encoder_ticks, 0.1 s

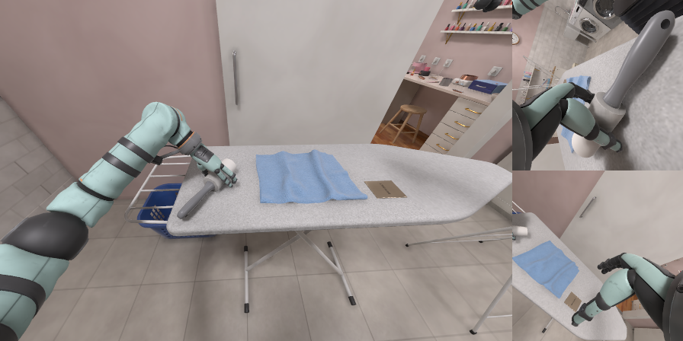R joints 146 84 -66 87 158 -146 96, 451 -294 1279, 0 0 -100, 100 0 0, 81, tips 13 -10 103, 18 89 104, 3 90 105. L joints 82 37 -31 72 131 -111 -43, 612 77 903, 26 -14 -96, 49 87 0, 79, tips 13 7 104, 18 -83 106, 3 -86 106. Torso joints 133. Camera 236 -6 1247, 76 -6 -64, -6 -100 2
3708,3002,1300,3036,3844,390,3145,81,13,-10,103,18,89,104,3,90,105,2978,2471,1692,2868,3541,782,1560,79,13,7,104,18,-83,106,3,-86,106,133

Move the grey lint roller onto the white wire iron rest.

3708,3003,1300,3036,3843,391,3144,81,13,-10,103,18,89,104,3,90,105,2975,2468,1692,2866,3537,785,1556,79,13,7,104,18,-86,105,3,-86,106,133
